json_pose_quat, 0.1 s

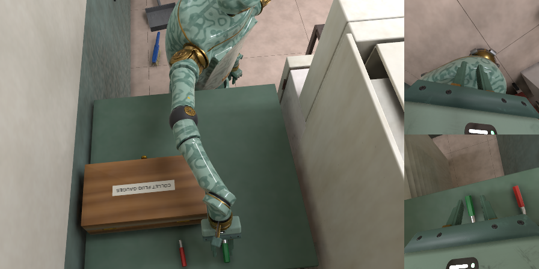R 652 -694 925, 33 -34 -88, -73 -68 -1, 38. L 38 255 320, -1 0 -100, 99 -16 -1, 24. Base. Camera 780 -917 2086, -32 38 -87, 79 62 -2
{"right": {"position": [0.652, -0.694, 0.925], "rotation": [0.094, 0.888, -0.387, 0.229], "gripper": 0.038}, "left": {"position": [0.038, 0.255, 0.320], "rotation": [0.005, -0.762, -0.648, 0.002], "gripper": 0.024}, "base": [0.000, 0.000, 0.000]}

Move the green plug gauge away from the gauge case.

{"right": {"position": [0.653, -0.695, 0.925], "rotation": [0.094, 0.888, -0.386, 0.232]}, "left": {"position": [0.037, 0.255, 0.319]}}
